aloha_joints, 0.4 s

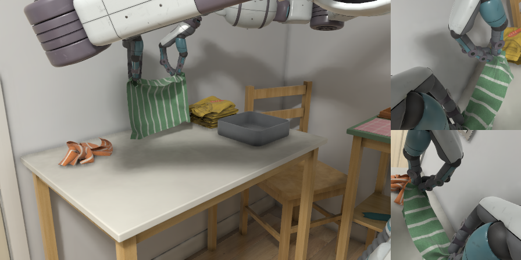R joints 86 49 -71 98 69 -66 18, 762 -197 254, -10 -5 -99, 87 48 -11, 0, tips 22 52 152, 29 70 154, 5 68 153. L joints 87 27 -70 88 65 -69 14, 783 -25 255, -7 7 -100, -73 68 10, 0, tips 21 -52 151, 29 -69 154, 6 -67 152. Torso joints 526. Camera -117 753 439, 61 -73 -30, -77 -64 0
[1.512, 0.473, -1.223, 1.535, 1.130, -1.206, 0.240, 0.00, 0.021, -0.052, 0.151, 0.029, -0.069, 0.154, 0.006, -0.067, 0.152, 1.509, 0.858, -1.246, 1.702, 1.200, -1.146, 0.319, 0.00, 0.022, 0.052, 0.152, 0.029, 0.070, 0.154, 0.005, 0.068, 0.153, 0.526]

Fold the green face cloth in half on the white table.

[1.479, 0.475, -1.229, 1.533, 1.103, -1.174, 0.239, 0.00, 0.023, -0.063, 0.147, 0.029, -0.060, 0.151, 0.006, -0.066, 0.152, 1.474, 0.857, -1.250, 1.698, 1.172, -1.108, 0.321, 0.00, 0.023, 0.062, 0.148, 0.029, 0.061, 0.151, 0.006, 0.067, 0.152, 0.526]
